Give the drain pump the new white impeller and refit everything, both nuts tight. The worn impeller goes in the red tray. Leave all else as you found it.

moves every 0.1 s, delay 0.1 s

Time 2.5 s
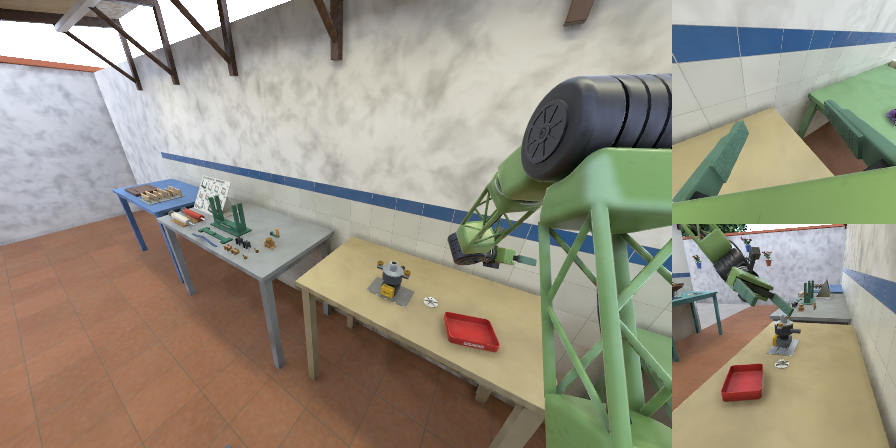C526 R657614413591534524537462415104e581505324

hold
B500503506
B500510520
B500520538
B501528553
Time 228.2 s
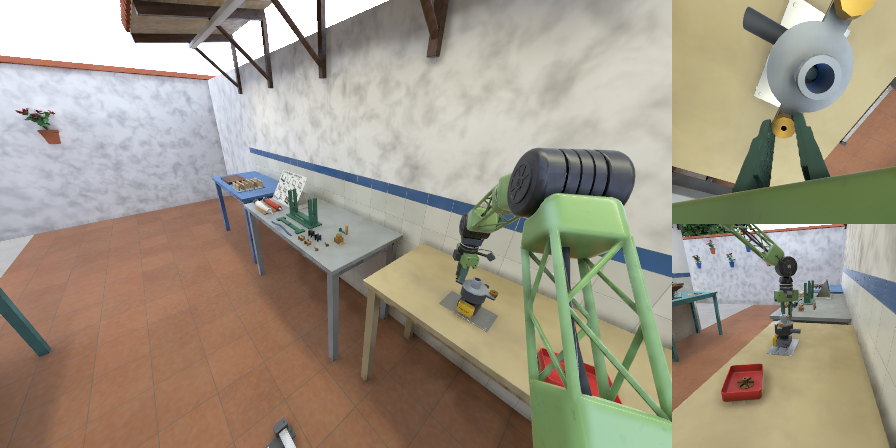C526 R628656435500600499475500403025e597528345

R500500499501542500500
R500500499501542500500
R500500499500542500500
R500500499500542500500
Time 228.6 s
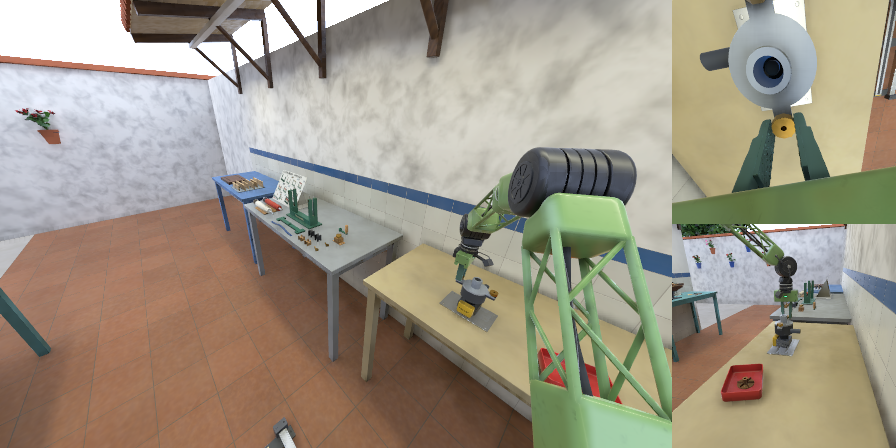C526 R628656435500600500423500436025e597528345

R500500499500542500500
R500500499500542500500
R500500499500541500500
R500500499500541500500
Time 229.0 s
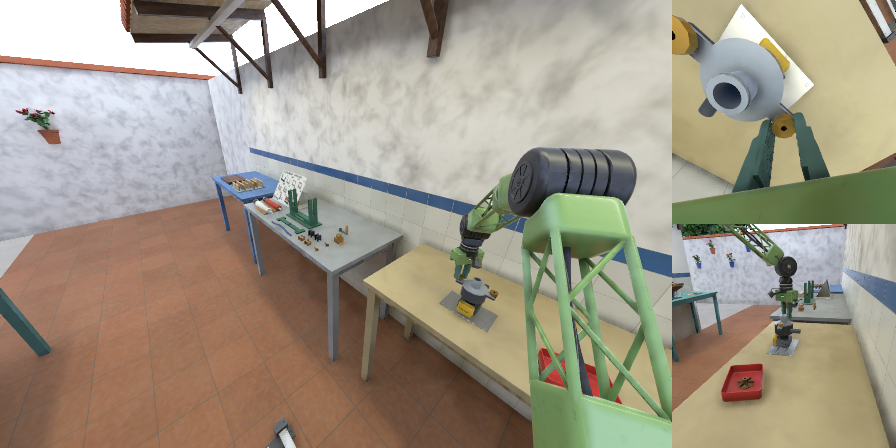C526 R629656435500600500400500493025e597528345

R499500499500542500500
R499500499500542500500
R500500499500542500500
R500500499500542500500
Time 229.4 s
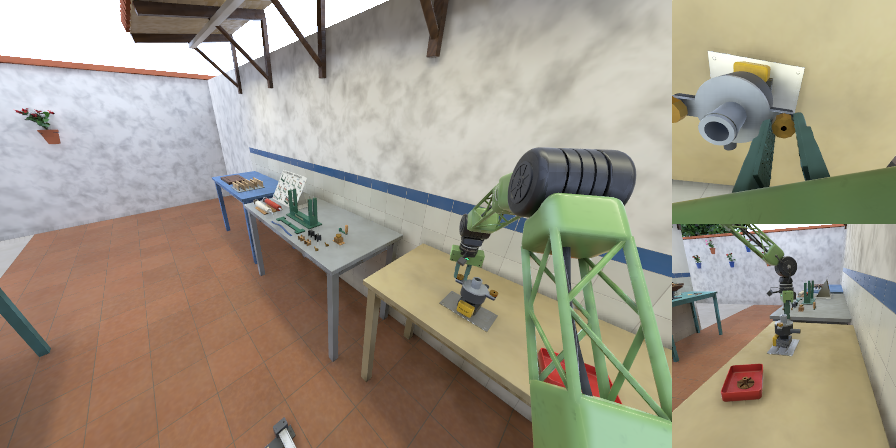C526 R629656435501600500414500551025e597528345

R499500499500542500500
R499500499500542500500
R499500499500542500500
R499500499500541500500
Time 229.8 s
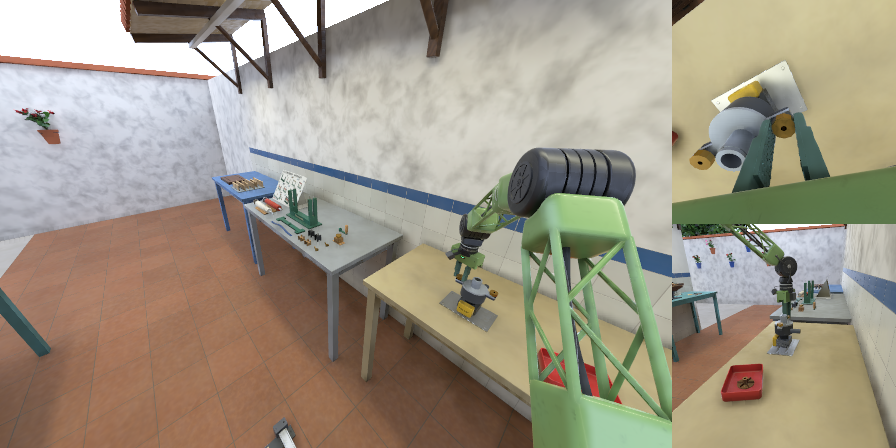C526 R629656435501600500460500592025e597528345

R499500499500541500500
R499500499500542500500
R499500500500542500500
R499500500500542500500
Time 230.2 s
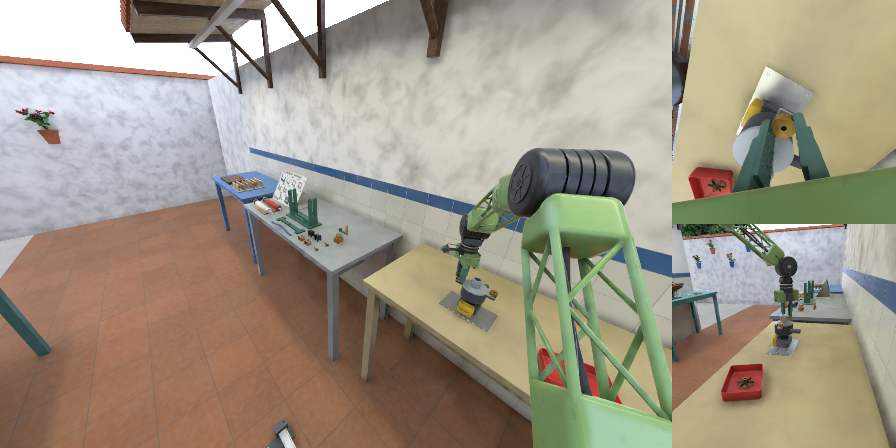C526 R629656435500600500520500598025e597528345

R499500500501542500500
R499500500501542500500
R499500500500542500500
R499500500500541500500
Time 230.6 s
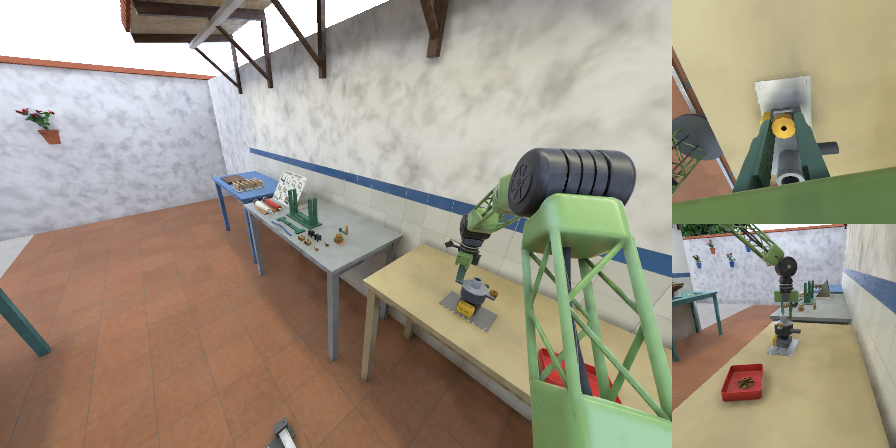C526 R629656435500600500573500568025e597528345

R499500500500541500500
R499500500500542500500
R499500500500540500500
R500500500500530500500
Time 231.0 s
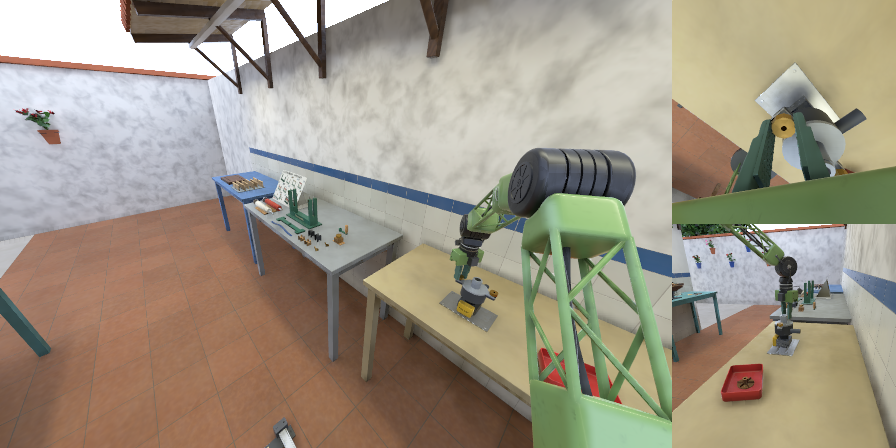C526 R629656435500600500599500514025e597528345

R500500500500519500510
R500500500500509500509
hold
hold
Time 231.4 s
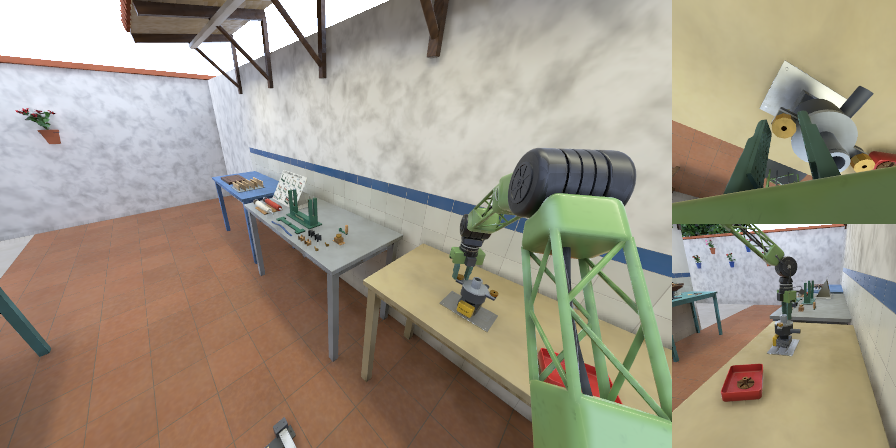C526 R629656435500600500599500489034e597528345

R500500500500497500500
R500500500500483500500
R500500500500468500500
R500500500500460500500
